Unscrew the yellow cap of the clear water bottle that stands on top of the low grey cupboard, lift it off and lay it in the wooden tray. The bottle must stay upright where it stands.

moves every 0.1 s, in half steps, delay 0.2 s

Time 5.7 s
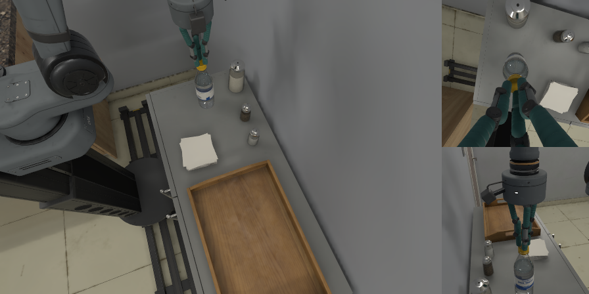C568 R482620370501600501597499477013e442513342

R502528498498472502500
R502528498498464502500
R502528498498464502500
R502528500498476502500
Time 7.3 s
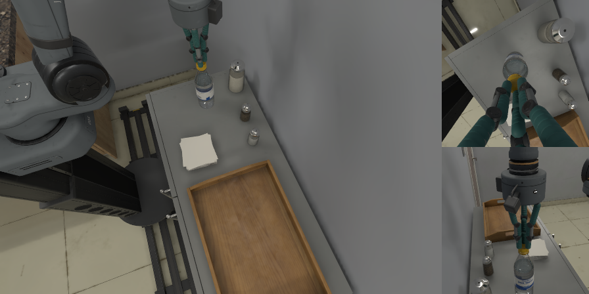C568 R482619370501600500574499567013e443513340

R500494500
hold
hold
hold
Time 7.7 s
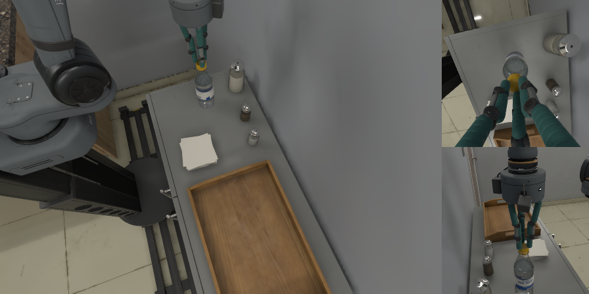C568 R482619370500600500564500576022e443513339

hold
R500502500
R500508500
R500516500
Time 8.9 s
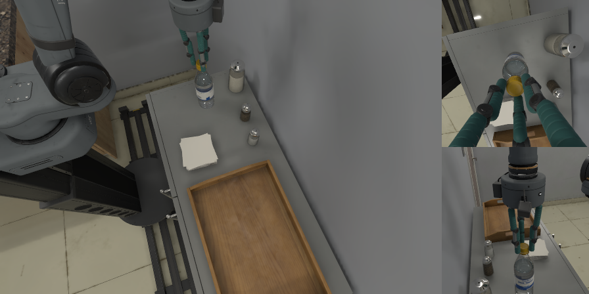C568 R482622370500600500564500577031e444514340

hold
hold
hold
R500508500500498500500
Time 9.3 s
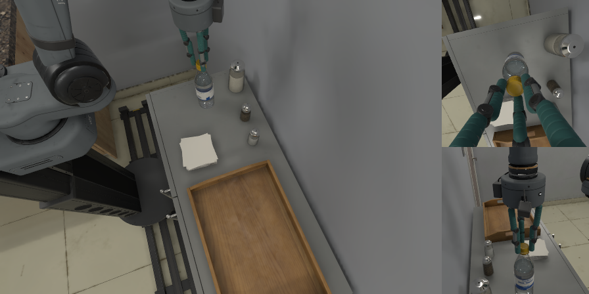C568 R482622370500600500564500577030e444514340

R500512500500490500500
R500514500500466500500
R500514500500440500500
R500514500500414500500
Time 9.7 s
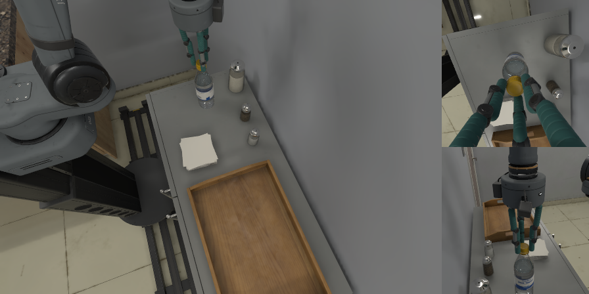C568 R482622370501600500562500578030e445514340

R500514500500394500500
R500514500500384500500
R498514500498384500500
R498514500498384500500
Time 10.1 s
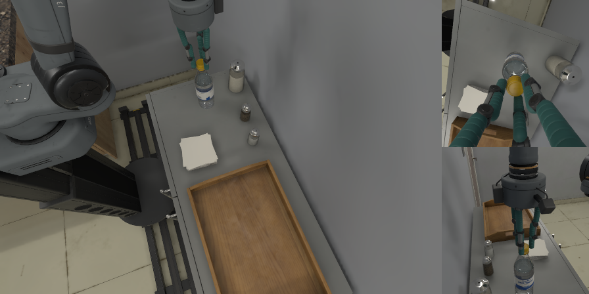C568 R482621370501600500508500600030e445514339

R500514500500384502500
R500514500500384502500
R500514500498384500500
R498514500498384500500
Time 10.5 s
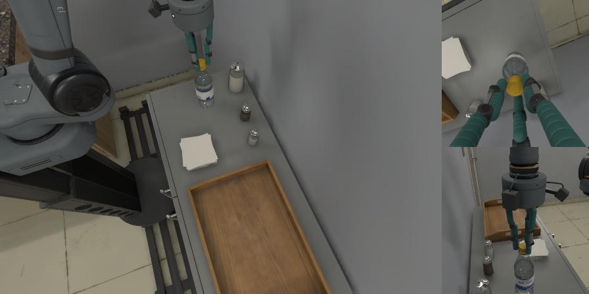C568 R482621370501600500429500571030e446515337

R498512500498384502500
R500512500498384502500
R500512500498384500500
R498512500500384500500
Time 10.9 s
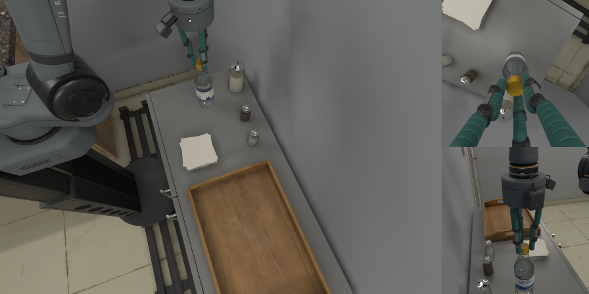C568 R482621370501600500402501482030e447515336

R498512500498384500500
R500512500498384500500
R500510500498386500500
R500508498498400500500
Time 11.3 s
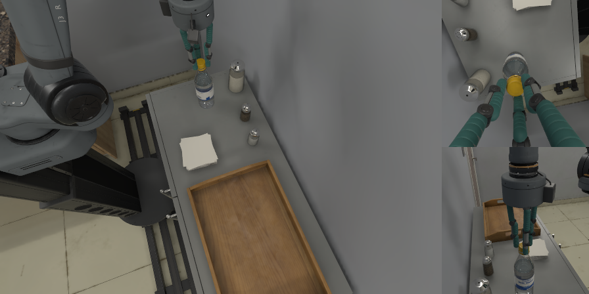C568 R482621370501600500440501420030e447516335

R500506498498420500500
R500504500500444500500
R500500500500468500500
R500492498500484500500
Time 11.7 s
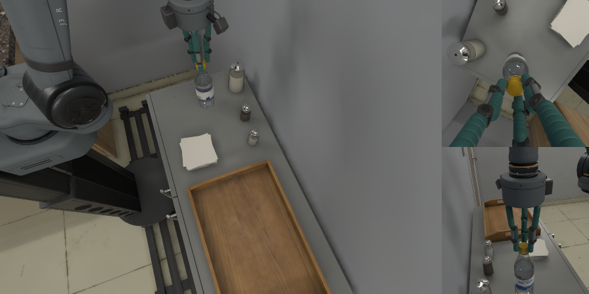C568 R482621370501600500513500401030e447516334

R500484500
R500480500
R500480500
R500486500
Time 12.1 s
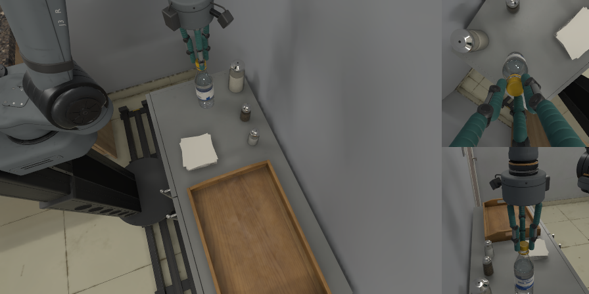C568 R482619370500600500524500403030e446515333

hold
hold
hold
R510496477500502500500
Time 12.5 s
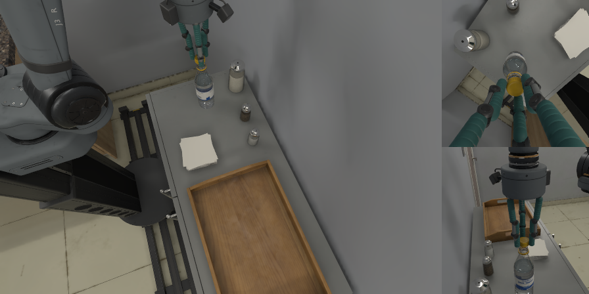C568 R482616369501600500524500403030e445515332

R522490450500506496500
R536488417499516488500
R546490394496526478500
R549494384492534473500
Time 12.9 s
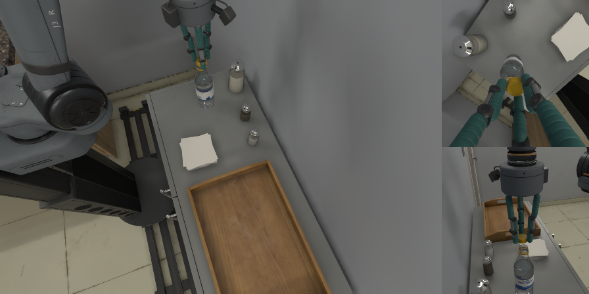C568 R484615365502600500522500402030e445514329

R551500384490542469500
R553508384490550471500
R551512384492556475500e504502472
R549518386497560482500e522508474
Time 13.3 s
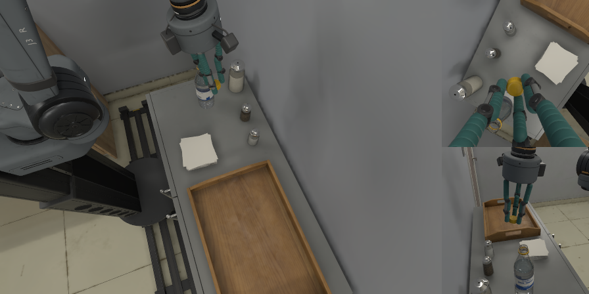C568 R494614340520598493497494400030e439511316

R547524386501564488500
R547530388505564490500
R547536388507566489500
R546542390507566489500
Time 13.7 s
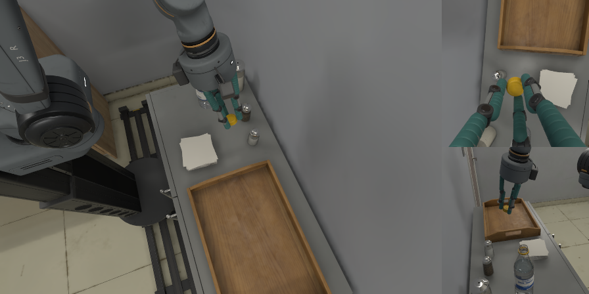C568 R506619312526594479448496415030e446513309

R546546392509566487500
R544554396509564485500
R540562401507562487500
R539572405507558487500
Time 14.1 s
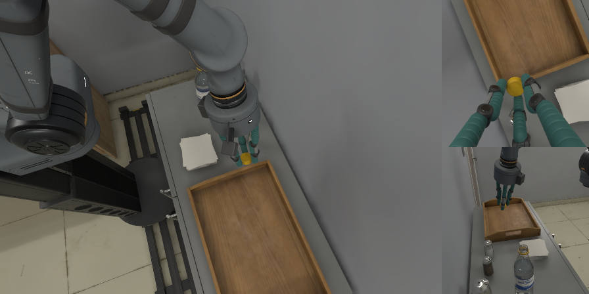C568 R516628289521594474414505449030e459520301

R539580411507552487500
R534590421507544489500
R529596434505534492500
R521592454504518496500
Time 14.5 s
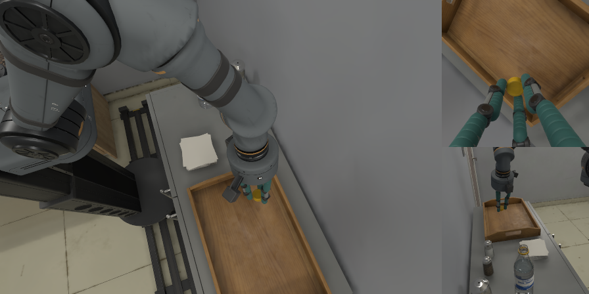C568 R524644269517594471402514489030e474533291

R514580473502508498500
R509562487
R504546496
R502530500
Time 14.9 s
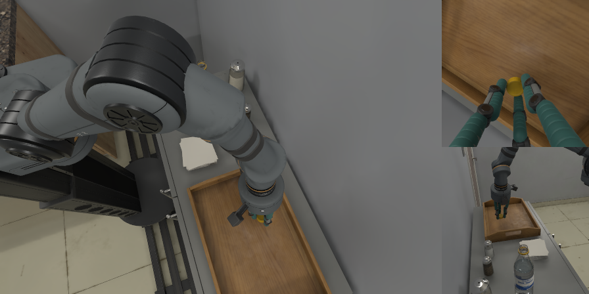C568 R527663259515595471401516502030e482547285

R502518500
R500510500
hold
R500500502
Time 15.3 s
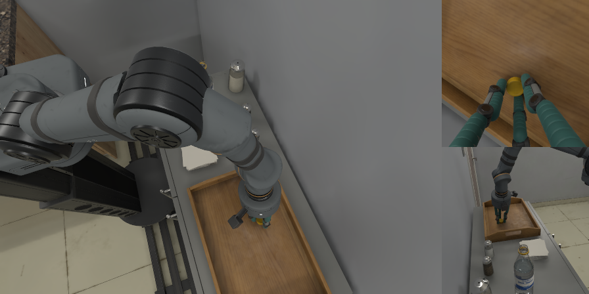C568 R527669259516595471401517502030e484550285

hold
hold
hold
R500498500500500500515
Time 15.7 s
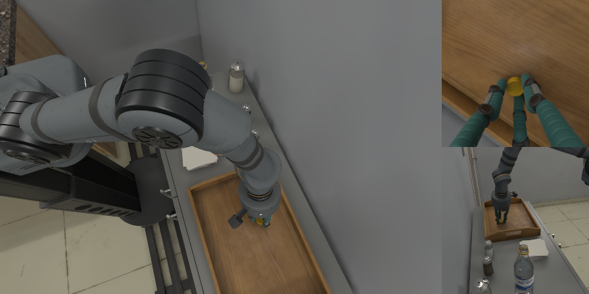C568 R528669259516595471401517502030e484550285

R500496500500500500527
hold
R500496500500500502534
R498482502
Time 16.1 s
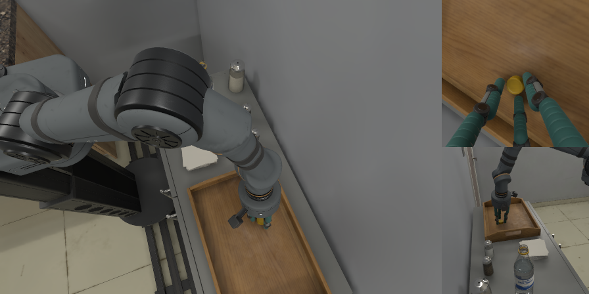C568 R528669259516595471401517502045e484550285

R498462506500500500530
R493434509
R491410513500500500525
R491398517
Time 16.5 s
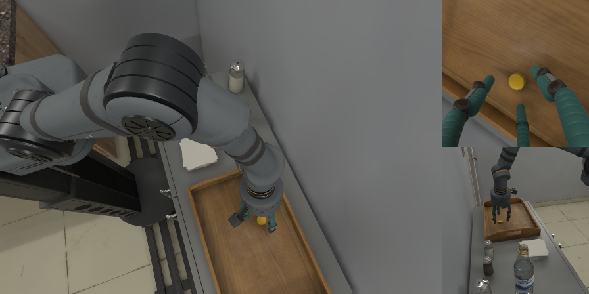C568 R527663260515595471401516502076e482547286

R493400517500500500520
R493418513
R495440508
R498468504
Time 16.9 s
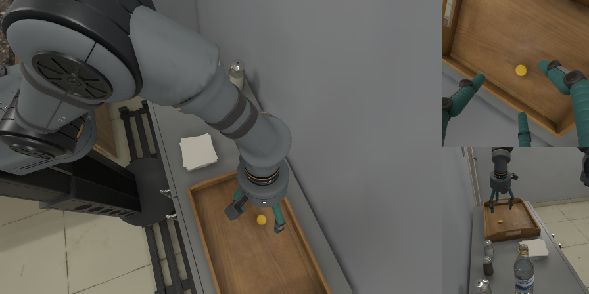C568 R525641263516594471402518502103e473532289

hold
hold
hold
hold
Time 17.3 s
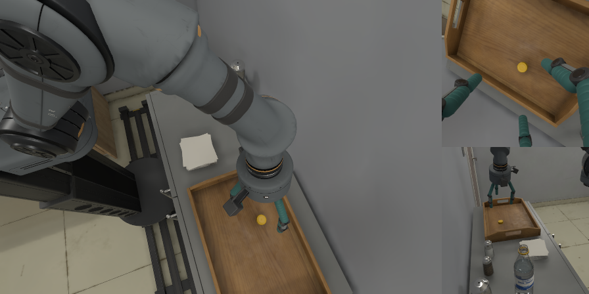C568 R525636264516595472401517502109e469528291

hold
R500500500
hold
hold
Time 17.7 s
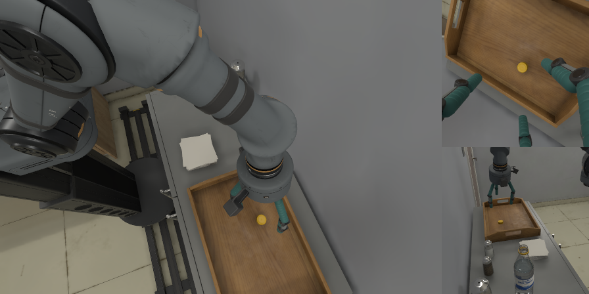C568 R525636264516595471401517502109e469528291

hold
hold
hold
hold
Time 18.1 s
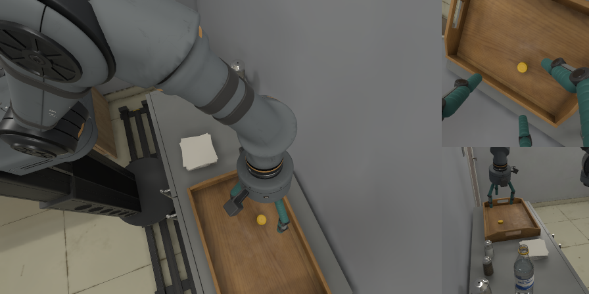C568 R525636264516595471401517502109e469528291

done
